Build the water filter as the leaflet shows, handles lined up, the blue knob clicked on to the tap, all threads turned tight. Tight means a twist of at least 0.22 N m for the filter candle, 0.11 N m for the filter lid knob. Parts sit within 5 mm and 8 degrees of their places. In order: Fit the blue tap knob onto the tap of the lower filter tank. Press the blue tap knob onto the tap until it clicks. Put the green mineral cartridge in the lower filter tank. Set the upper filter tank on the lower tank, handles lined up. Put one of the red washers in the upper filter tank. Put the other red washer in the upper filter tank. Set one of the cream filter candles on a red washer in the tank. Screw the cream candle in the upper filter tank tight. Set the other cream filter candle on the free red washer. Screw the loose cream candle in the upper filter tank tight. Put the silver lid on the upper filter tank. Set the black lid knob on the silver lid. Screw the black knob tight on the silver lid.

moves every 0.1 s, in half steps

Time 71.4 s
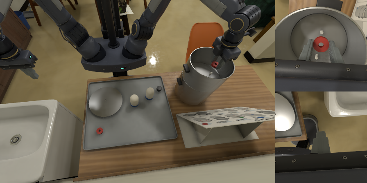C560 R390615335500600500401500489000e389542412 L601620358514599503522500402034e545547417

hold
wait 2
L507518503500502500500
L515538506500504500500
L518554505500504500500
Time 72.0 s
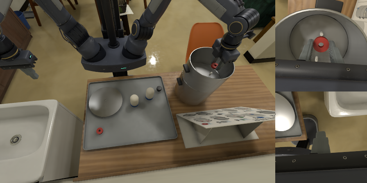C560 R390615335500600500401500489000e389542412 L602624358514599504521501402034e546548416

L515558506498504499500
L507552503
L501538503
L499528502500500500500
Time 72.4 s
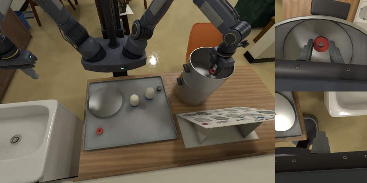C560 R390615335500600500401500489000e389542412 L604635359514599503519500402034e548549413

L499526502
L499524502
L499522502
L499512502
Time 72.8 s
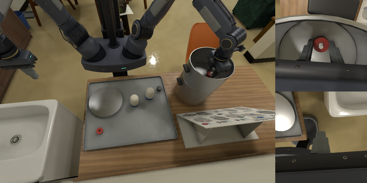C560 R390615335500600500401500489000e389542412 L604640359514599503519500402034e549550411

hold
L497500501
hold
L497500501500500500512
L499500502
hold
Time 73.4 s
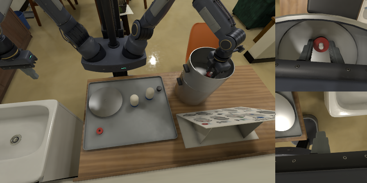C560 R390615335500600500401500489000e389542412 L604641359514599503519500402037e549551411

hold
hold
hold
L499494502
L497472501
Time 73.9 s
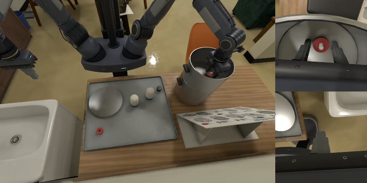C560 R390615335500600500401500489000e389542412 L604641359514599503519500402046e549551411

L496442500
L491410501
L481390499500502500500
L457380494499504502500
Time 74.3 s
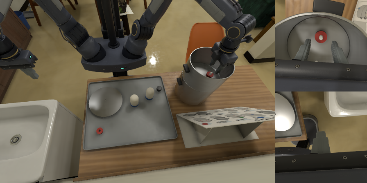C560 R390615335500600500401500489000e389542412 L603625358514599503518500402046e546548416

L432388487499508504500
L407416481500510504500
L386446478500512506500
L373476475500514506500
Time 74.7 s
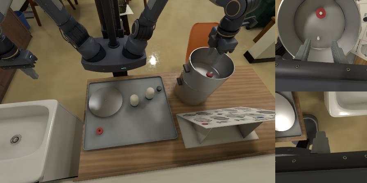C560 R390615335500600500401500489000e389542412 L584606354511599501512500401046e542545423

L370500476500514506503
L369518473500514506500
L371528472500514506500
L375534469499514508500
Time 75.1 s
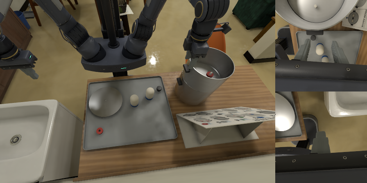C560 R390615335500600500401500489000e389542412 L558609349508600500502500400049e540544426

L372536466501514509500
L373534462501512509500
L376534459500512506500e480500447
L380534456500514506500
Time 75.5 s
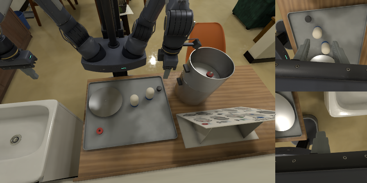C560 R390615335500600500401500489000e389541412 L531616340503600500492500400049e537544417

L379534452500516506500
L385534447500514506500
L385534443499514508503
L388534440501514509500
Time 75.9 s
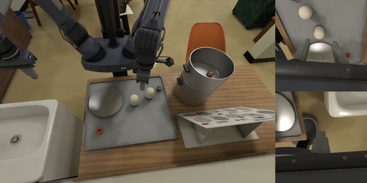C560 R390615335500600500401500489000e389541412 L506624329498600501482500402049e530546402

L388534435502514507500
L389534432500514506500
L392536429500514506500
L395540428500512506500
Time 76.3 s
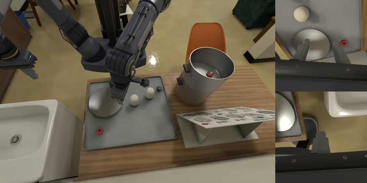C560 R390615335500600500401500489000e388541412 L483631315494600502472500404052e519555383

L397544428502512507500
L401554430502512507500
L410564433500512506500
L420580441500512506500
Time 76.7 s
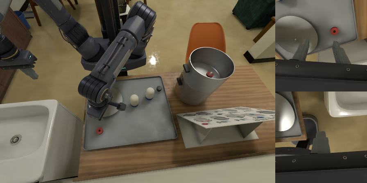C560 R390615335500600500401500489000e388541412 L462643300490599505463501407052e504571366

L432592448498510506500
L450604462499506504500
L469602475499504502500
L488584487
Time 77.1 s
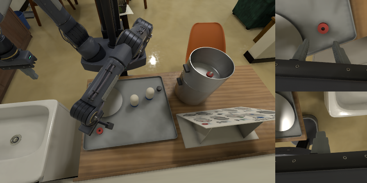C560 R389615335500600500401500489000e388541412 L450663292488599506458500409052e494590356

L498564495
L503532499
hold
hold
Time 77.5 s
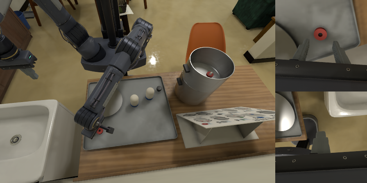C560 R390615335500600500401500489000e388541412 L449672291488599506458500409052e493595355

L503498503
hold
L504508501
L504522501
L503536503
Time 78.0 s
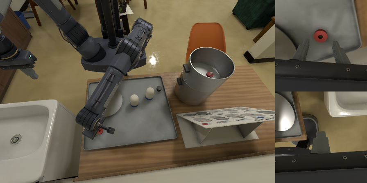C560 R390615335500600500401500489000e388541412 L450675291488599506458500409052e493595354

L503540503499500502500
L503536503
L503528503
L501518503
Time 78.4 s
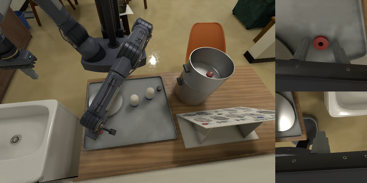C560 R390615335500600500401500489000e388541412 L450683291487599506458500409052e493598353

hold
hold
hold
L501498503500500500474
hold
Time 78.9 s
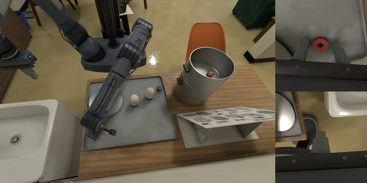C560 R390615335500600500401500489000e388541412 L450683291487599505458500409052e493599353

hold
hold
hold
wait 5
L505498504
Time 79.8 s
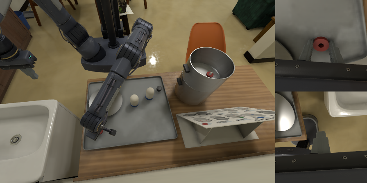C560 R390615335500600500401500489000e388541412 L450683291487599506458500409034e493599353

hold
L504498501
hold
hold
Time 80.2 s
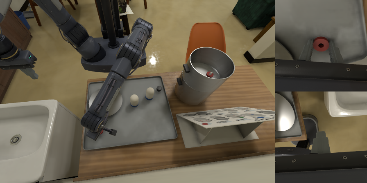C560 R390615335500600500401500489000e388541412 L450683291487599506458500409034e493599353

L505472504
L511444504
L529416509500498500500
L550406515500494500500
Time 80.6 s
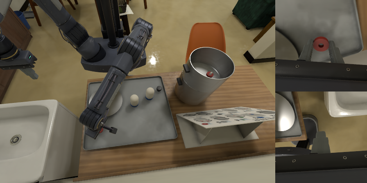C560 R389615335500600500401500489000e388541412 L453674292487599505459500409034e496592355

L576404521500490500500
L592412523500488500500
L604422525502488501500
L607432528502488501500e563438543
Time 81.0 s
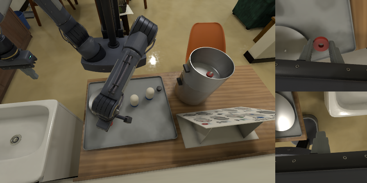C560 R390615335500600500401500489000e388541412 L470655296486599504466499406034e510576362

L613438530501486498500e561442547
L614440531501486498500e562448550
L616444532500486500500
L613446535500486500500
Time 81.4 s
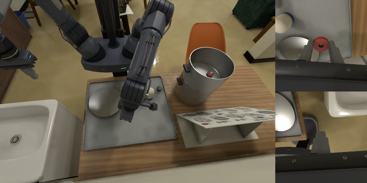C560 R390615335500600500401500489000e388541412 L494643302486599503476499403034e523564373

L612446539500486500500
L611444545501486498500
L610444549501486498500
L607444552500486500500
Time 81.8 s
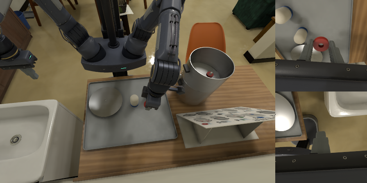C560 R390615335500600500401500489000e388541412 L517632310487599501486499401034e534556386

L604444557502486501500
L601444560502486501500
L598446563500486500500
L595446566500486500500
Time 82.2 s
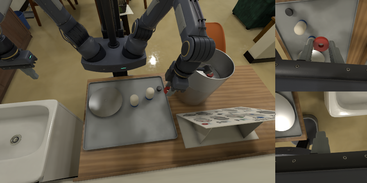C560 R390615335500600500401500489000e388541412 L539620323486599500496499400034e541551400

L594446573501486498500
L593448576501486498500
L590452578500486500500
L595458582500484500500
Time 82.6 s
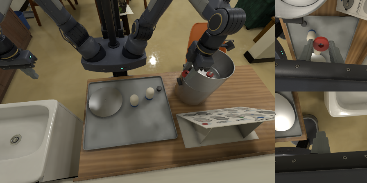C560 R390615335500600500401500489000e389541412 L559609338486599498507499400034e544547414

L597474582500484500500
L593496581500486500500
L577532566501488498500
L553562546501492498500
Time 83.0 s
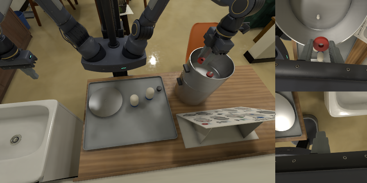C560 R390615335500600500401500489000e389541412 L578609353486599496517499401034e544546422

L529568526
L511556511500498500500
L500532504
hold
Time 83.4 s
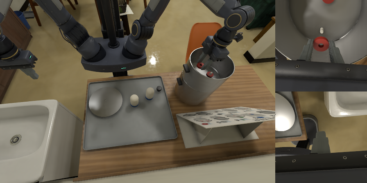C560 R390615335500600500401500489000e389541412 L582621357486599497519500402034e546546422

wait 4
L497498501
hold
hold
L497500501
hold
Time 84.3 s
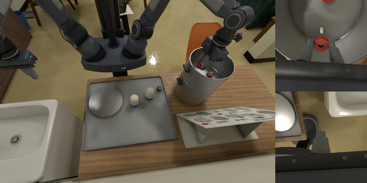C560 R390615335500600500401500489000e389541412 L581621356487599497519499402034e545546422

hold
L499518502
L499538502
L499554502
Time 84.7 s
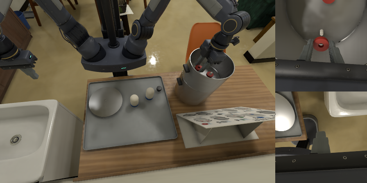C560 R390615335500600500401500489000e389541412 L581626356487599497519499402034e546547421

L499558502
L499550502
L499536502
L499526502
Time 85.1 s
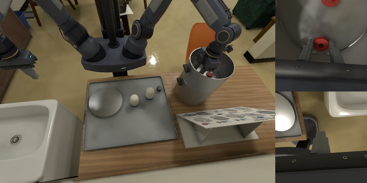C560 R390615335500600500401500489000e389541412 L581636356487599497519499402034e548548418

L499524502
L499524502
L499522502
hold
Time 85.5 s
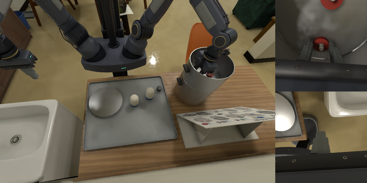C560 R390615335500600500401500489000e389541412 L581641356487599497519499402034e549549417

L499502502
hold
hold
L499500502500500500512
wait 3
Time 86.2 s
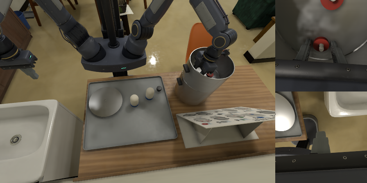C560 R390615335500600500401500489000e389541412 L581641356487599497519500402046e549549416

hold
hold
L497484501
L497458501
L496426500500498500500
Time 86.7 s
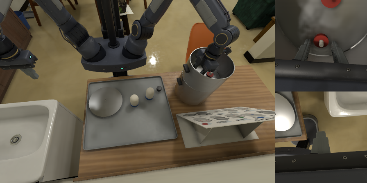C560 R390615335500600500401500489000e389541412 L581636356487599497519499402046e548548418

L491398501500496500500
L479384498501488498503
L459382495501480496500
L433398491501464496509
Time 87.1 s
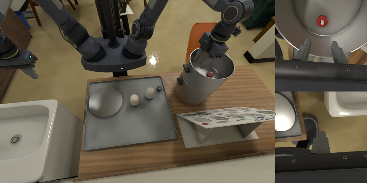C560 R390615335500600500401500489000e389541412 L575612355489599496530499405046e544545424

L405432485502450494500
L387470482505438493514
L379506481507434494500
L379536481506434496505
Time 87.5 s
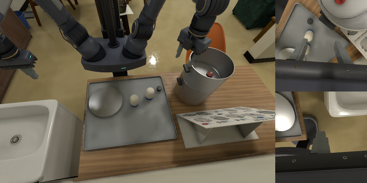C560 R390615335500600500401500489000e389541411 L552608351495600496567500426065e540543431

L384556483504436495500
L394572485506440496504
L408584488505448498500
L420602491504456500500
